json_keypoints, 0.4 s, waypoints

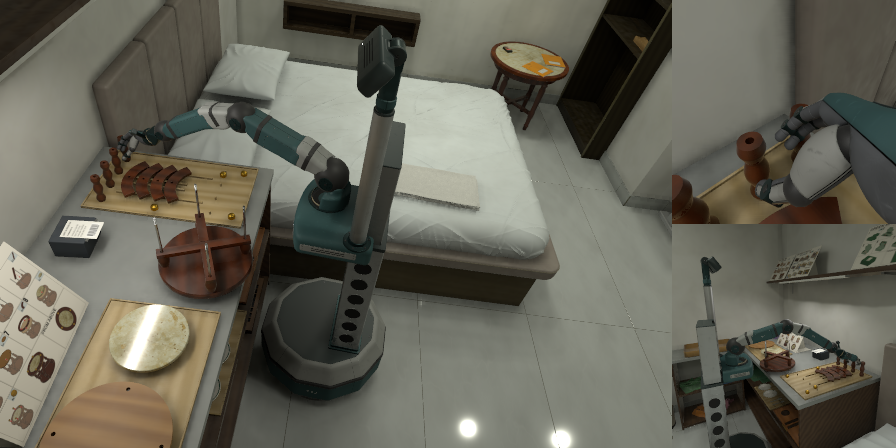R 875 -144 876, 56 39 -73, 58 -82 0, 49, tips 15 15 124, 24 79 125, 7 79 125. Base. Camera -38 1192 2048, 4 -71 -71, -98 -16 11
{"arm": {"points": [808.4, -191.0, 963.9, 855.0, -115.3, 876.2, 895.0, -171.8, 876.1], "thumb": [14.9, 14.6, 124.1], "index": [23.8, 78.8, 125.1], "middle": [6.5, 79.1, 125.1]}, "base": [0.0, 0.0, 0.000]}

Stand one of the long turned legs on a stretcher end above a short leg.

{"arm": {"points": [831.3, -175.0, 933.4, 876.3, -98.3, 845.6, 917.7, -154.4, 845.6], "thumb": [15.0, 14.3, 124.2], "index": [23.8, 79.0, 125.1], "middle": [6.5, 79.2, 125.1]}, "base": [0.3, 0.0, 0.000]}
